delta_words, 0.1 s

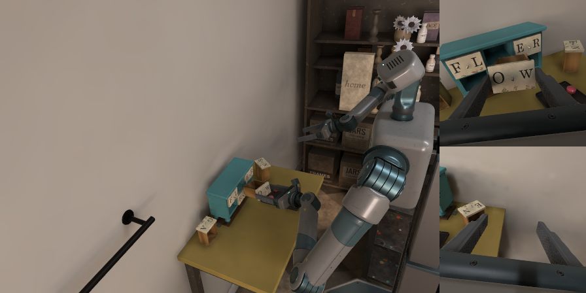R 350 971 1573, -79 44 43, 48 0 88, 98. L 100 1045 1214, -66 28 69, 73 2 68, 87. Base. Camera 1199, -6 53 84, 99 11 0

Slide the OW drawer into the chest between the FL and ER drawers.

L left 8 down 3 away 6 tipaway 8 ccw 14 tipleft 9 close 10 B500500500
